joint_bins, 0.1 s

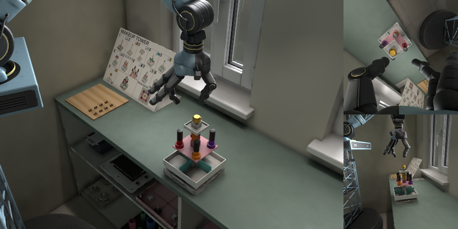R joints -27 50 -59 114 56 53 137, 622 -171 357, -3 1 -100, -94 35 3, 60, tips 0 -43 175, 30 121 161, 0 40 178, -30 124 158. Torso joints 710. Base. Camera 165 -1034 1009, 33 73 -59, 91 -41 0

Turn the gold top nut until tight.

123 123 124 136 126 126 126 102 128 128 128 128 129 127 128 128 128 128 128 128 128 128 128 128
